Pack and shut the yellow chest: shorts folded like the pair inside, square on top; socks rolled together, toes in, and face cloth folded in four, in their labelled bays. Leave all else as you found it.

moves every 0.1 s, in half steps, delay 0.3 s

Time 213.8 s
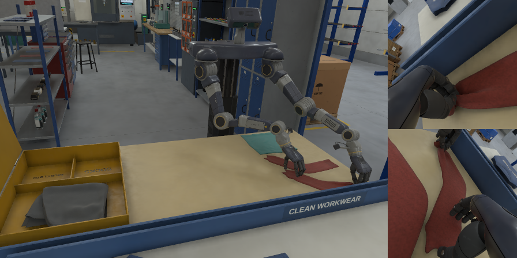C524 R631697560501600500573500432067t515506624i521588625m504588625r488588622l472590609e543654615 L703701540500600500471500596000t516446618i521441626m503444625r488449622l472447609e659635633

R504498495500498500500
R504496495
R504498495499498502500
hold
R499498502498498499500
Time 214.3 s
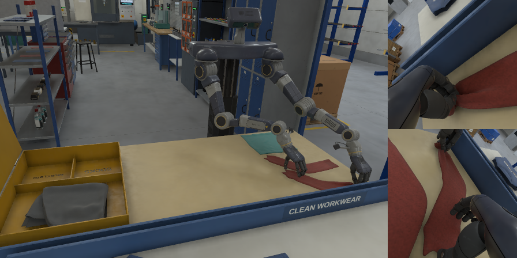C524 R633697558500600500575500433068t515505624i521588625m504588625r487589621l472591609e544653613 L703701540500600500471500596000t516446618i521441626m503444625r488449622l472447609e659635633

hold
hold
hold
hold
hold
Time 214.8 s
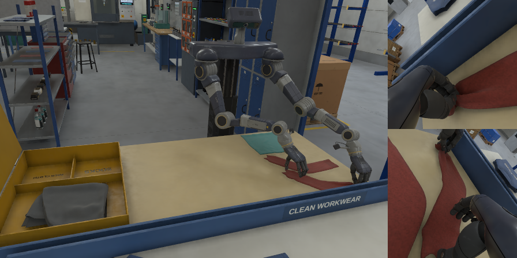C524 R633696558500600500575500434068t515505624i521588625m504588625r487589621l472591609e545653613 L703701540500600500471500596000t516446618i521441626m503444625r488449622l472447609e659635633

R497498500
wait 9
R496500502
R496504502
R497506500
R499506502
R499504502
R499506502
R497506500
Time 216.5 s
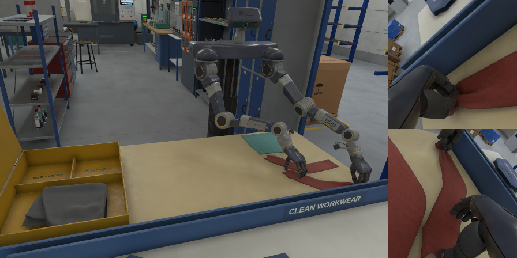C524 R633698558500600500575500434068t515505624i521588625m504588625r487589621l472591609e544653613 L703701540500600500471500596000t516446618i521441626m503444625r488449622l472447609e659635633

R496504502
R497504503
R499506502
R499506502
R497506500
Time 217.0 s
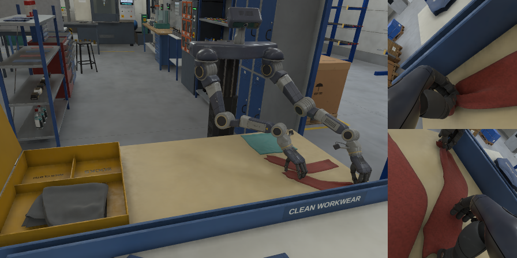C524 R633699558500600500575500434068t515505624i521588625m504588625r487589621l472591609e544653613 L703701540500600500471500596000t516446618i521441626m503444625r488449622l472447609e659635633

R497506500
R499506502
R497506503
R496506502
R496508502t501501500m501501501
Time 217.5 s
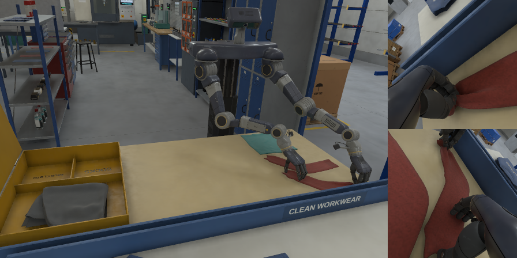C524 R633701558501600499575499434068t515505624i521588625m504588625r487589621l472591609e544653613 L703701540500600500471500596000t516446618i521441626m503444625r488449622l472447609e659635633

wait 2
Rm500502501
hold
R496506505
hold
R496506502t500505500i500497500m500499500r500493500l500493500
R500506500t501513500i500493500m500497500
R501506498t501520499i500489500m500494500
R500508500t501521498i500488500m500493500r500496500l500497500
R498508499t501517497i500488499m500491499r500494500l500494500
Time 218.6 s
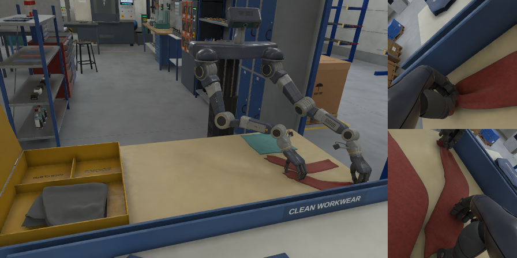C524 R633701557501600499575499434062t515509624i521585625m504586625r488583621l472584609e545653613 L703700540500600500471500596000t516446618i521441626m503444625r488449622l472447609e659635633

R498506499t500507498m500491499r500491500l500491500
R500506500t500501500m500495500r500494500l500494500
R500506500t499493502i500501501m500500501r500499500l500500501
R500506500t499489502i500504501r500503500l500503500
R500506500t499488502i500506501m500503501l500503500
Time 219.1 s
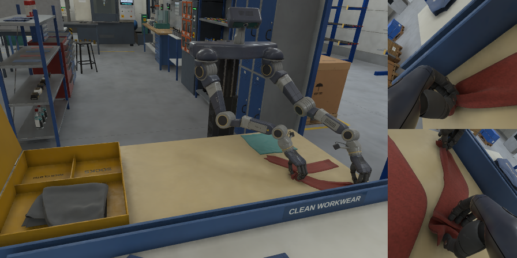C524 R635701556501600499575499434027t516531622i521572624m504574624r488574621l472575609e546652612 L703701540500600500471500596000t516446618i521441626m503444625r488449622l472447609e659635633

R498508499t500494501i500503501m500500501r500499500l500499500 Lm502511495
R498508499r500499500l500499500
R498508499t500503500i500499500r500494500l500494500
R500508497t501512498i500496499m500499500
R500508497t502520496i500492499m500497499
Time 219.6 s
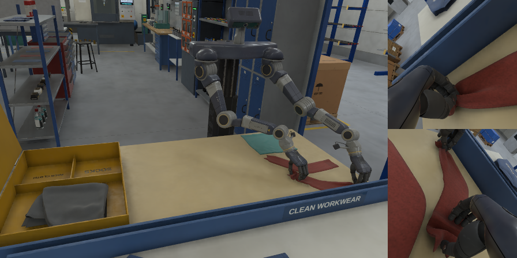C524 R636701555501600499575499434040t515519624i521573625m504574625r488575621l472577609e547650612 L703700541500600500471500596000t516446618i522441626m504444625r488449622l472447609e659635633

R500506497t502520495i500491498m500496499r500497500l500498500
R498506499i500492499m500496500r500497500l500497500
R500506500t500508498i500494499m500496500r500496500l500496500
R500506500i500495499m500497500r500496500l500496500
R500506500t500504499i500495499m500497500r500496500l500496500
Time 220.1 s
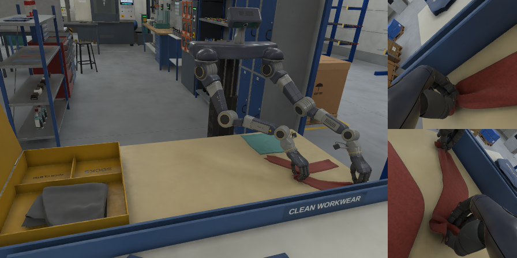C524 R637701554501600499575499434010t517541620i521564623m504568624r488568621l472571609e548649611 L703701540500600500471500596000t516446618i522441626m504444625r488449622l472447609e659635633

R500506500t500505499m500497500r500497500l501496500
R498508499i500495499r500497500
R498508499t500506498m500498500l500498500
R500508500t500507498i499495500r500498500l500498500
R500508500m500498500
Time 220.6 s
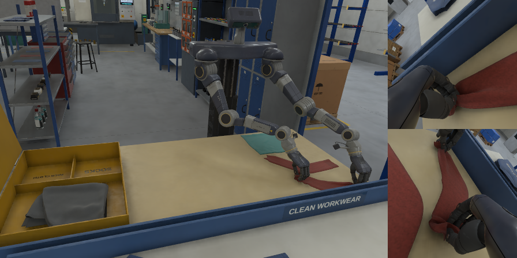C524 R638701553501600499575499434005t517542621i521560623m504563623r488563621l473564609e550648610 L703701540500600500471500596000t516446618i522441626m504444625r488449622l472447609e659635633

R498508499t500508497i500495499r500498500l500498500
R498508499t501510496i500495498m500498500r500498500
Ri500494498m500498500
R496506502l500499500
hold
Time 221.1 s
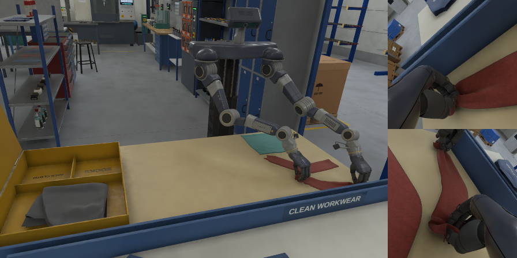C524 R639701553501600499575499434004t516541621i521559624m504561623r488560622l472562609e551647609 L703701541500600500471500596000t516446618i522441626m504444625r488449622l472447609e659635632

Rm500498500r500499500
hold
Rl500499500
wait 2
R495500503 L497490503
R495492503 L497480503
R496484505t500510497m501497499 L497474503
R496478505i499492498r500499500 L495472506
R496476505t500510496m500497499 L495472509
